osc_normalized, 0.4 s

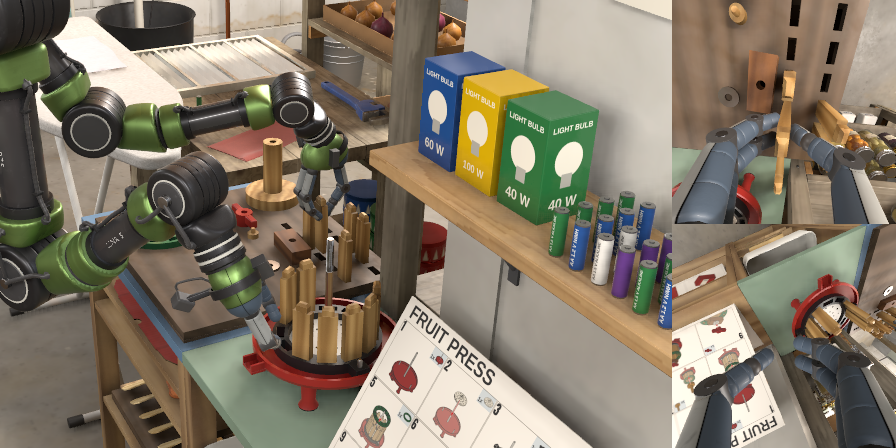R 330 -478 1031, 48 22 -85, 13 94 31, 22, tips 0 -20 145, 12 19 147, -12 19 146. L 642 8 922, -3 0 -100, 100 6 -3, 7, tips 0 12 144, 12 -12 146, -12 -12 146. Base. Camera -115 -1528 1773, 41 79 -46, 90 -44 3

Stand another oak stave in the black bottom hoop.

[0.000, 0.000, 0.000, 0.000, 0.000, 0.000, 0.66, 0.000, 0.000, 0.000, 0.000, 0.000, 0.000, 0.000, 0.000, 0.000, -0.328, -0.217, 0.267, -0.003, 0.013, 0.001, 1.00, 0.000, -0.007, -0.001, 0.000, 0.008, -0.002, 0.000, 0.006, 0.000, 0.000, 0.000, 0.000]
